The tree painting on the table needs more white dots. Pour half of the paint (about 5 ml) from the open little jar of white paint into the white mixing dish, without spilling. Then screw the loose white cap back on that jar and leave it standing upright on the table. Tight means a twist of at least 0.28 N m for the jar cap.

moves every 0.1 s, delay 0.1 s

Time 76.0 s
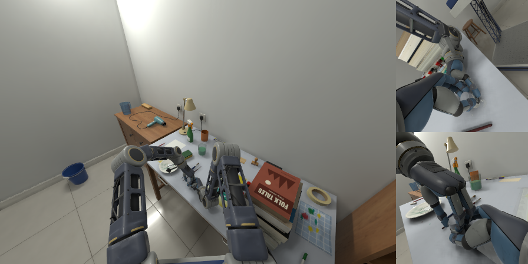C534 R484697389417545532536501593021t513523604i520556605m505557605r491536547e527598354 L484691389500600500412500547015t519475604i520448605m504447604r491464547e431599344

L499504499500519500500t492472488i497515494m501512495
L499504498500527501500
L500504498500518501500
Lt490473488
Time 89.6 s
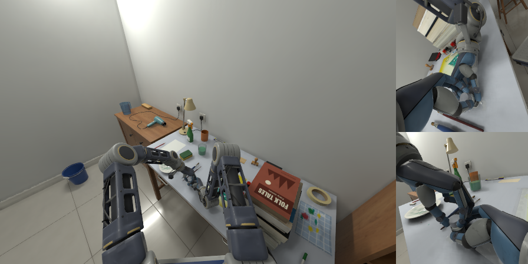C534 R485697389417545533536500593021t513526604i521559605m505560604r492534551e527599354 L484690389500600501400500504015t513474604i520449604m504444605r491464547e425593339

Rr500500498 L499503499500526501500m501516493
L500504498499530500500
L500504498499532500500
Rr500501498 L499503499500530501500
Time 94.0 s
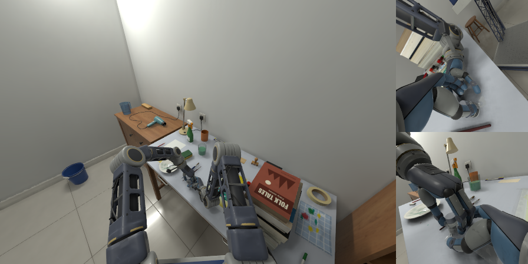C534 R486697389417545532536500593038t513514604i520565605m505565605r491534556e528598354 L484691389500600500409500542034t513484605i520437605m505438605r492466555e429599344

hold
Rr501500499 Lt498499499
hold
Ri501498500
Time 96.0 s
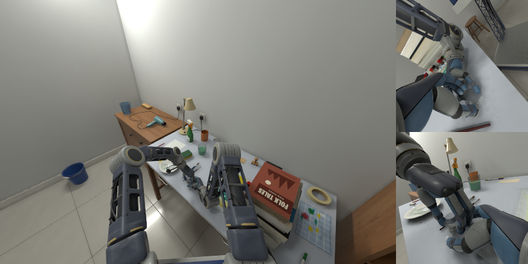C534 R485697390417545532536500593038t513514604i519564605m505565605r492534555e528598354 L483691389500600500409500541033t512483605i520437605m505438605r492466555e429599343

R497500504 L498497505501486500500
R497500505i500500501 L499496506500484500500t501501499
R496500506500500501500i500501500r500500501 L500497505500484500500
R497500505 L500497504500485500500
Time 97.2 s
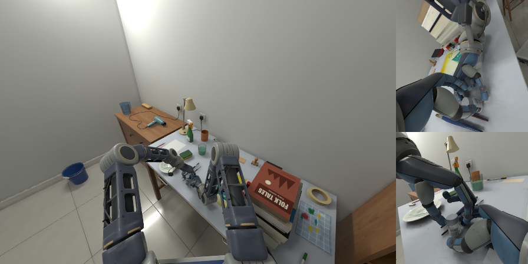C534 R483697394417545532536500593038t513514604i519564605m505565605r491534556e526599354 L483689394500600500400500498034t513484604i520437605m505438605r492466555e425593340

hold
Rr501500499
Rr501500500
hold
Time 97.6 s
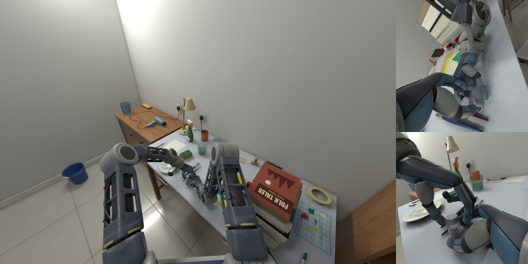C534 R483697394417545532536500593038t513514604i519564605m505565605r491534555e526599354 L483689394500600500400500498034t513484604i520437605m505438605r492466555e425593340

hold
hold
hold
L500499499
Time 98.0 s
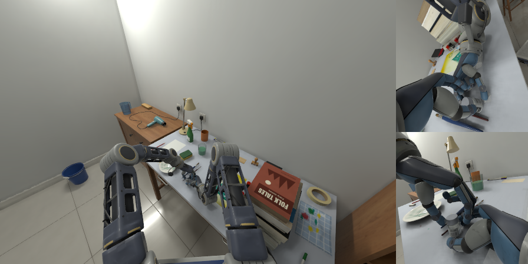C534 R483697394417545532536500593038t513514604i519564605m505565605r492534555e526599354 L483689394500600500400500498034t513484604i520437605m505438605r492466555e425593340

L499499499
L497499499
R500500500 L497499499
R499500500 L497499500
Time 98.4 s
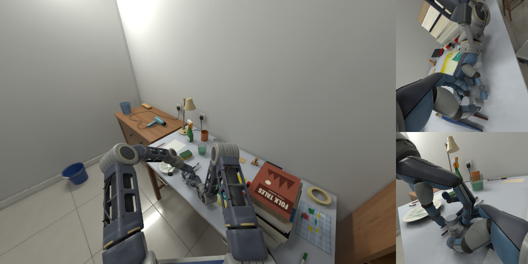C534 R483697394417545532536500593038t513514604i519564605m505565605r492534555e526599354 L482689394500600500400500498034t513484604i520437605m505438605r492466555e425593339

R498499501 L497499501
R496499502 L498499502
R496499501r500501501 L499499501
R497499500 L499499500499500500500
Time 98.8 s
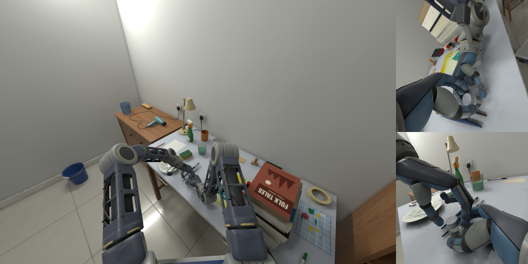C534 R482697395417545532536500593038t513514604i519564605m505565605r492534555e526598354 L481689395500600500400500498034t513484604i520437605m505438605r492466555e424593340

hold
L500500500
hold
Rr499500500
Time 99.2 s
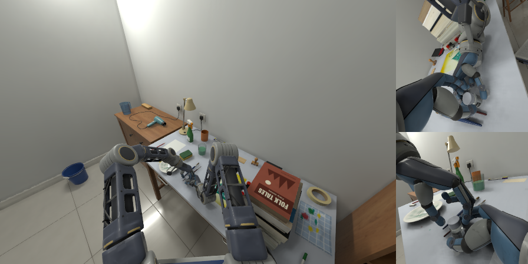C534 R481696395417545532536500593038t513514604i519564605m505565605r492534556e525598354 L480689395500600499400500498034t513484604i520437605m505438605r492466555e425594340

hold
R500500500t500504500i500496500m500495500
R501499501
Rm500495500r501500500
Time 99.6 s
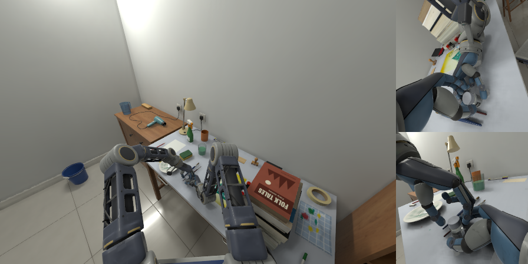C534 R481697395417545532536500593037t513514604i519564605m505564605r491534556e525599354 L480689395500600499400500498034t513484604i520437605m505438605r492466555e425594340

R501499500t500504500i500497500m500495500
Ri500497500m500495500
Ri500497500m500495500
Rt500503500i500497500m500495500
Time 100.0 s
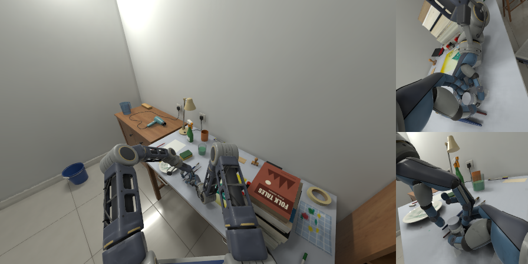C534 R481696395417545532536500593027t513519604i519559605m505558605r492534556e526598354 L480689395500600499400500498034t513484604i520437605m505438605r492466555e425594340

Rt500498501i500497501m500501500
Ri500497500
Rt500499500i500496500m500501499
Ri500494500
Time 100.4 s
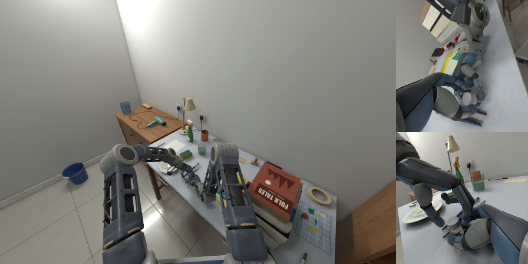C534 R481696395417545532536500593027t513517605i519556606m505557606r492534556e526598354 L480689395500600499400500498034t513484604i520437605m505438605r492466555e425594340

Rt500507499i500498500m500497500
Rt501520496i499494498m500492498r500500498
Rt503531490i498489495m499487495
Rt503531488i498485494m499487494r500500497
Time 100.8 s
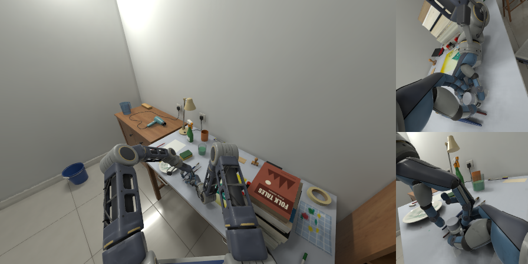C534 R482697395417545532536500593022t513520605i520555606m505555605r492534555e526598354 L480689395500600499400500498034t513484604i520437605m505438605r492466555e425594340

Rt503531488i498483494m499485494
Rt503530488m500485494r500500498
Rr500500498
Ri498483494r500500498
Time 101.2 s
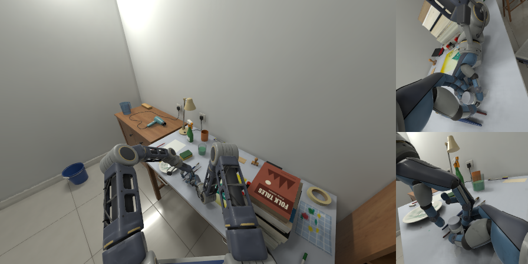C534 R482696395417545532536500593021t513521605i520555605m505555605r492534553e526598354 L480689395500600499400500498034t513484604i520437605m505438605r492466555e425594340

Rt502524491i498486495m499488495r500500498
Rt501522493i498488496m499490496r500500498
Rr500500498
Rr500500498
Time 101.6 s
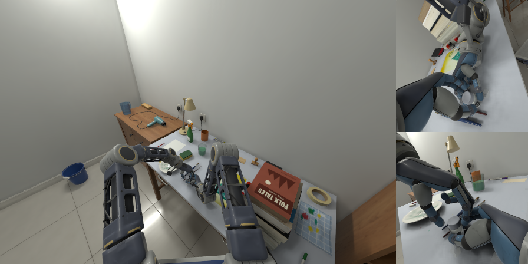C534 R482697395417545532536500593021t513521605i520555605m506555605r492534550e526598354 L480689395500600499400500498034t513484604i520437605m505438605r492466555e425594340

hold
L502499500
Rt502522493r500501499 L503500501501500501500
hold
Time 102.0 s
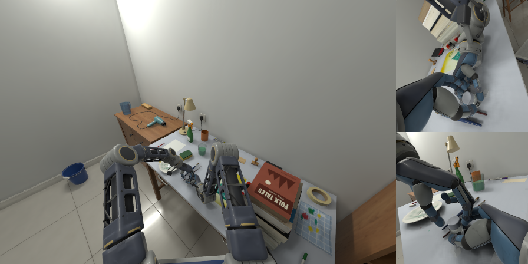C534 R482697395417545532536500593021t513521605i519555605m506555605r492534548e526598354 L481689395500600499400500498033t513484604i520437605m505438605r492466555e425594340

Rt502524492i499487495m499489495
Rt502527491i499485495m499488495r500501499 Lm500498500
Rt502529489i498484494m499486494
Rt503531488i498484494 Lm500497500
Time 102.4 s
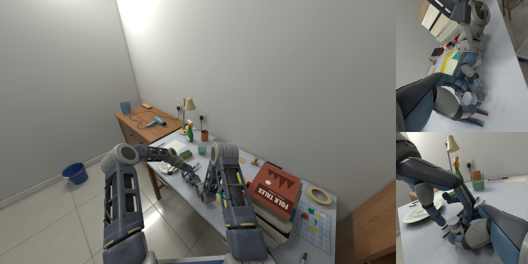C534 R482697395417545532536500593021t513521605i520554605m505554605r492535548e526599354 L481689395499600500400499498033t513484604i520437605m506439605r492466555e425594340

hold
hold
Lt500496501i500505500m500503501
Lm500504501
